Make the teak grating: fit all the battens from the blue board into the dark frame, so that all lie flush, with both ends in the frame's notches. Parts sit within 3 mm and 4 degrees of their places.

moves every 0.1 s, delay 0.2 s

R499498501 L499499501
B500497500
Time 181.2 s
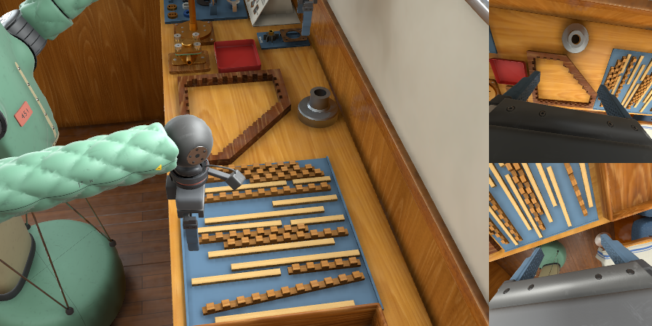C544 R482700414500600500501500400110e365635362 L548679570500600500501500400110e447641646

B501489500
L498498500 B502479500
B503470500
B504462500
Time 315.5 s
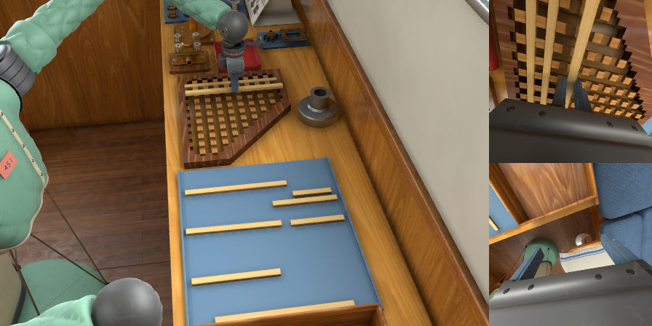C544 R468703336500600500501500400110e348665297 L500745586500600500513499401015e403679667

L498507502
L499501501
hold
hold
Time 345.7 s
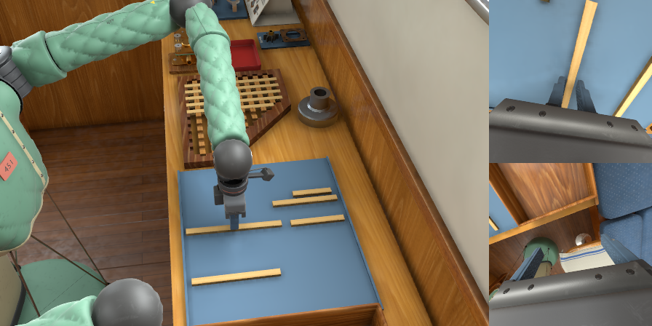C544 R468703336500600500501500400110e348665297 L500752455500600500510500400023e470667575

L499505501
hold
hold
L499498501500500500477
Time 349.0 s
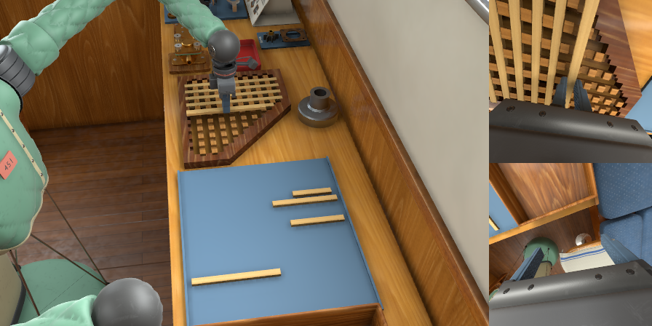C544 R468703336500600500501500400110e348665297 L494746562500600500512500401015e415675659

L499502501
hold
hold
hold
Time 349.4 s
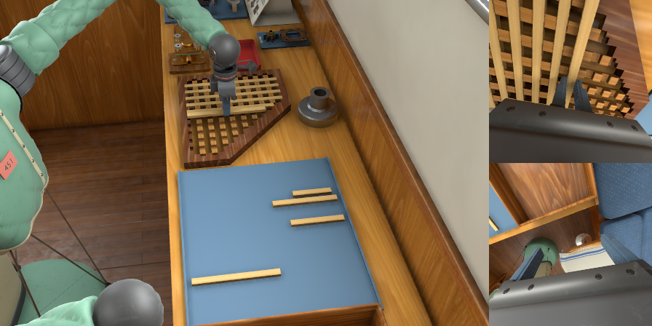C544 R468703336500600500501500400110e349665297 L494749562500600500512500401015e415676659

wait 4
L499501501
L500504500500500499500
L501504500
L500503501
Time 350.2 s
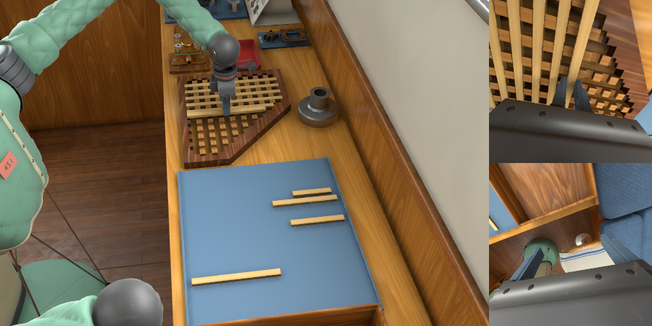C544 R468703336500600500501500400110e348665297 L494749562500600500512500401015e415677659

L498502501
L496501500
L496500500
L497500501500500501500
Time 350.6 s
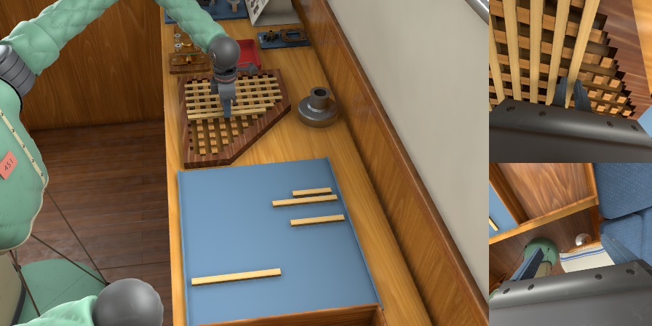C544 R468703336500600500501500400110e349665297 L495751562501600500512500401015e415677659

L499501501
L500501501
hold
L499499501
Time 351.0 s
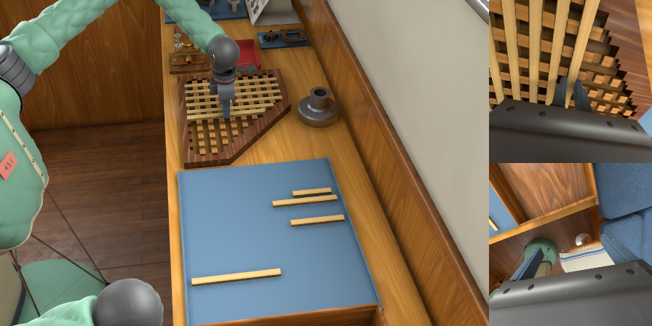C544 R468703336500600500501500400110e348665297 L494752562500600500512500401015e415678659

hold
hold
L499499501500500500510
L499499501500500500508
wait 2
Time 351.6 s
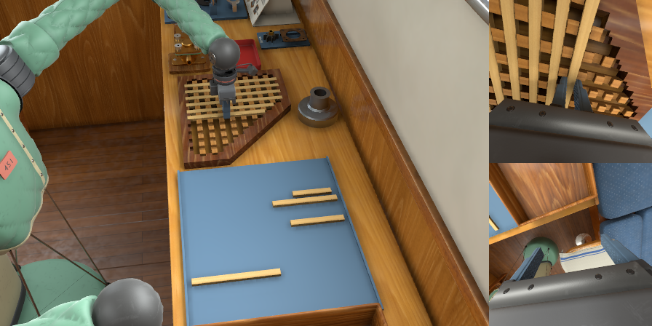C544 R468703336500600500501500400110e349665297 L494752562500600500512500401023e415678659

L499496500
L499489498
L500484490
L501483479e517490487
